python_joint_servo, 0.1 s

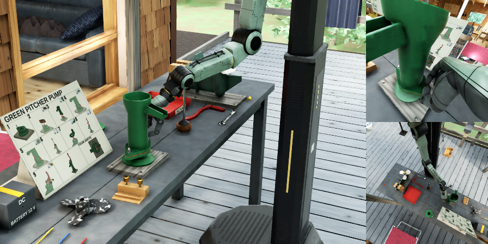R joints -64 4 78 -20 -43 63, 343 491 864, -11 35 -93, 95 30 0, 3, tips 22 40 129, 25 70 131, 8 53 82, -13 49 73. Torso joints 843. Base. Camera -607 2273 1761, 38 -84 -38, -91 -41 1
arm.servo_j([-1.111, 0.068, 1.364, -0.343, -0.759, 1.104])
arm.gripper.move(0.003)
arm.move_thumb(0.022, 0.040, 0.129)
arm.move_index(0.025, 0.070, 0.131)
arm.move_middle(0.008, 0.053, 0.082)
arm.move_ring(-0.013, 0.049, 0.073)
torso.move(0.843)
base.move(0.000, 0.000, 0.000)

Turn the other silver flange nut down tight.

arm.gripper.move(0.011)
arm.move_thumb(0.022, 0.035, 0.129)
arm.move_index(0.024, 0.076, 0.131)
arm.move_middle(0.008, 0.052, 0.088)
arm.move_ring(-0.013, 0.048, 0.078)
